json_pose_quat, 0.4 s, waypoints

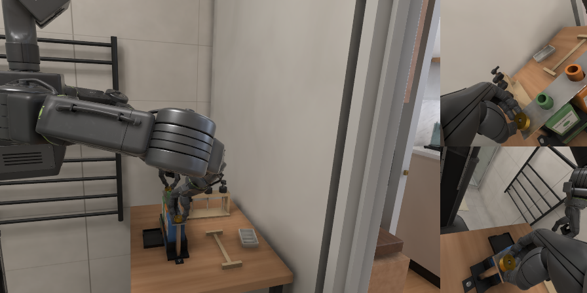R 405 -112 130, 1 1 -100, -35 94 0, 13, tips 10 27 104, 20 57 106, 4 50 104, -8 36 47, -18 35 42. L 441 119 137, 0 0 -100, -98 19 0, 5, tips 3 -34 101, 20 -52 105, 5 -50 104, -8 -34 50, -18 -33 45. Base. Camera 155 -821 517, 45 86 -23, 89 -45 4
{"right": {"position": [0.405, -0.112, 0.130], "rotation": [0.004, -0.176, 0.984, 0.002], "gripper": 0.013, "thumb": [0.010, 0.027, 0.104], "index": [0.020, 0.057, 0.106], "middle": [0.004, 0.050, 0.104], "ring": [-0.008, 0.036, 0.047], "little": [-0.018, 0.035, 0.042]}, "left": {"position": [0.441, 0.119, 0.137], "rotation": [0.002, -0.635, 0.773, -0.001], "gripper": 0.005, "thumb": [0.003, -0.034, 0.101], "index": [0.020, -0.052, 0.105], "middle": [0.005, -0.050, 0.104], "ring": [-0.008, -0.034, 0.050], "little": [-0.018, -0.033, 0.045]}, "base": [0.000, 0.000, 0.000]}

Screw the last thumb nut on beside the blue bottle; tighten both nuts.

{"right": {"position": [0.402, -0.114, 0.130], "rotation": [0.002, 0.062, 0.998, -0.002], "gripper": 0.000, "thumb": [0.021, 0.044, 0.098], "index": [0.018, 0.044, 0.102], "middle": [0.005, 0.047, 0.102], "little": [-0.018, 0.034, 0.043]}, "left": {"position": [0.440, 0.118, 0.144], "rotation": [0.000, -0.635, 0.773, -0.002], "gripper": 0.004, "thumb": [0.013, -0.033, 0.102], "index": [0.019, -0.049, 0.104], "middle": [0.005, -0.052, 0.104], "ring": [-0.008, -0.035, 0.048], "little": [-0.018, -0.034, 0.044]}}
